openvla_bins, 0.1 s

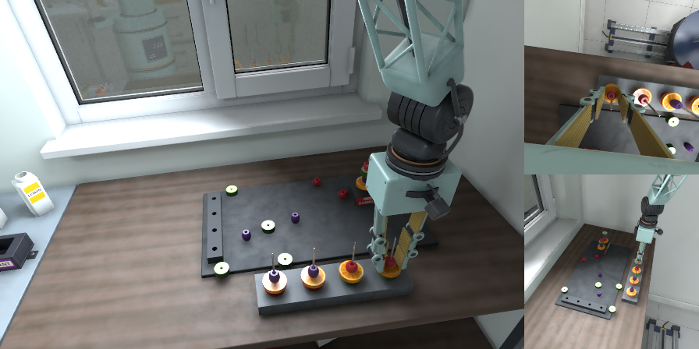R 262 169 701, 7 79 61, -99 12 -5, 35. Base. Camera 659, -7 -79 -61

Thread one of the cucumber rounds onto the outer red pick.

128 128 128 128 128 128 53 128 128 128
